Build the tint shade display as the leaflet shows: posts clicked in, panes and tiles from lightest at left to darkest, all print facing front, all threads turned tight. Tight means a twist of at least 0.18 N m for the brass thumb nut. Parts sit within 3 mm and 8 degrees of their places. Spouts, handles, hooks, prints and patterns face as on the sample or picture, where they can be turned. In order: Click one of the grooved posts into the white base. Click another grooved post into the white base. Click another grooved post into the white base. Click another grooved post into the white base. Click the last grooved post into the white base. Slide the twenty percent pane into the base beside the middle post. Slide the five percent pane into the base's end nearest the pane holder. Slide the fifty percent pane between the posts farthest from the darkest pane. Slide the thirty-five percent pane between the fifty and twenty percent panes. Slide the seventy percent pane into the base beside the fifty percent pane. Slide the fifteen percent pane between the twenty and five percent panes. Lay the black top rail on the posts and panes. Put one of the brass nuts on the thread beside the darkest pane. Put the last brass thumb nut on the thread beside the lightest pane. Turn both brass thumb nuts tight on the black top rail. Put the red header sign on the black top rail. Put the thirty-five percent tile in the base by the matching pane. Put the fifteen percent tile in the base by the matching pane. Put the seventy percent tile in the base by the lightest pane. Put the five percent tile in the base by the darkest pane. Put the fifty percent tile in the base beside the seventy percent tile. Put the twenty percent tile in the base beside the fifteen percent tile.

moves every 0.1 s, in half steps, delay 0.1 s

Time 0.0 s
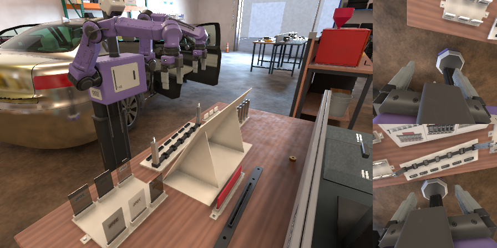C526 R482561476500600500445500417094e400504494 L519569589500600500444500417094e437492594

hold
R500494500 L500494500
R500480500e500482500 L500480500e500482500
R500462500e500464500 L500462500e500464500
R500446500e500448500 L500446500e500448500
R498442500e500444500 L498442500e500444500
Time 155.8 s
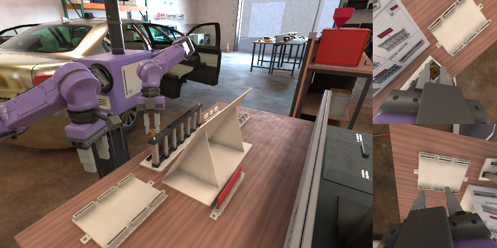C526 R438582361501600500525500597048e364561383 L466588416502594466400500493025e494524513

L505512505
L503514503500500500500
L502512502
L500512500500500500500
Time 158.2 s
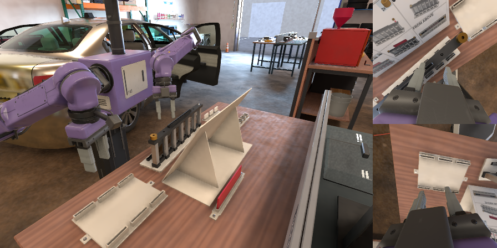C526 R438581362501600499524501597048e364561383 L478586445507595471402500479046e504515538

R534500563500464500500 L599502611509474504500e521500611
R541500576500458500500 L601502608509476504500e515506610
R541500583500454500500 L601502608511478504500e510510606
R541500585500454500500 L602502606511478504500e505514601
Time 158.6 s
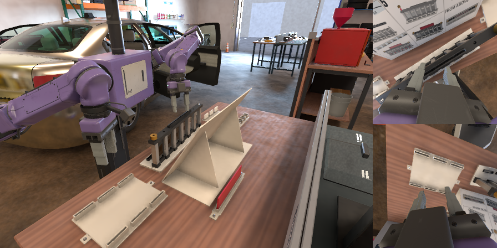C526 R443582370501600499507501600048e366560381 L494586463508597477406500465046e508514556

R541502585500452500500 L602502606511476504500e498514596
R541502585500454500500 L604500604509474504500e494516593
R543502585500454500500 L604500606509474504500e491520588
R543500585500454500500 L604500606509476504500e488522583
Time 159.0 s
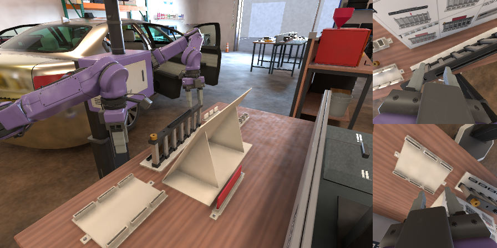C526 R450582386501600499477501597048e372555378 L512586483508598484413499451046e507518577

R545500583500452500500 L604502606509478504500e485524577
R543500583500452500500 L604508604509476504500e485526568
R544500581502454500500 L602518604509476504500
R540502578502454500500 L601534600509474504500
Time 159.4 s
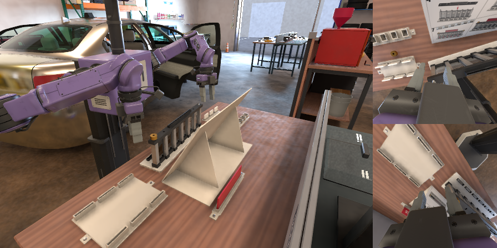C526 R457582398500600499455502589048e379549375 L527586498508599488419499442046e506521586

R537504574502456500500 L594552594509474506500
R533510566502456500500 L586576584509474506500e506542522
R529518555502458498500 L578594574509474506500
R522524540502462498500 L570606564507476506500
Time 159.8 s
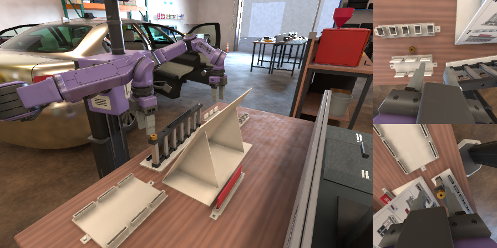C526 R463583412500600499431501572048e391538373 L544595515505600494429500429046e505528593

R513526523502468498500 L567610558507476506500
R506518511 L559604550505478505500
R501510504500490500500 L550594544505480505500
R500504500500496500500 L537572535503486503500e513534488
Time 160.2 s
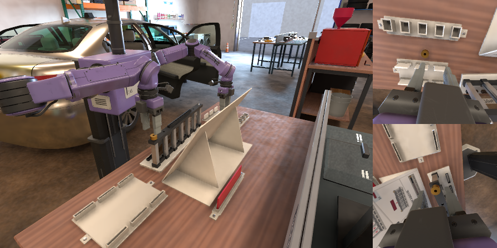C526 R466587416500600500420500560048e393537373 L555613525501600499439500420046e508534591

L526550524503490503500
R500500500 L515526514
hold
hold
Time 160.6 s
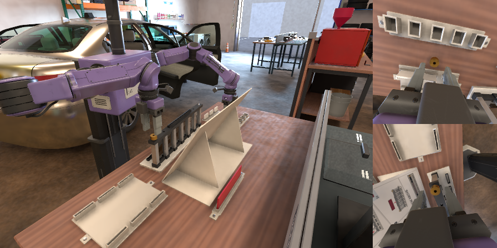C526 R466587416500600500419500559048e393537373 L559621529499600500444500417046e509538590

hold
L500508498
L500518498
L503534497
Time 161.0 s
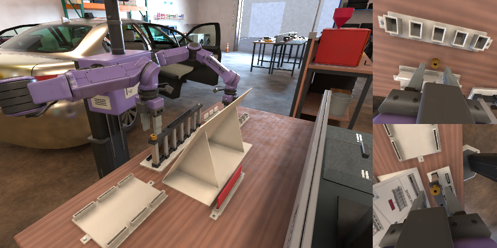C526 R466587416500600500419500559048e394537373 L559622529500600500444500417046e509538590

L503542497498500498500
L503542497
L502534498
L500522500
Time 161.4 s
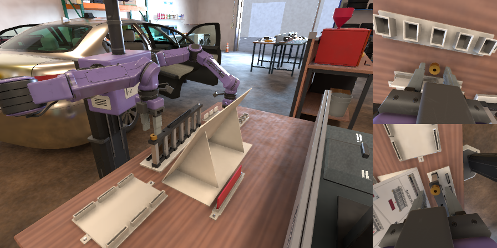C526 R466587416500600500419500559048e394537373 L560628528500600500444500417046e510540588

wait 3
L500500502500500500460
L500500500500500500460
L500500500500500500460
hold
